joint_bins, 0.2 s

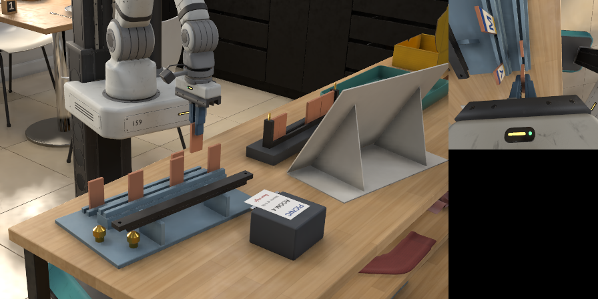R joints 6 17 125 0 38 -104, 466 -41 132, 0 0 -100, -99 -14 0, 6. Torso joints 481. Base. Camera 1706 -864 732, -74 54 -40, 58 82 4

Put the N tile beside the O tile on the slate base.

127 114 121 128 150 128 1 128 128 128 128
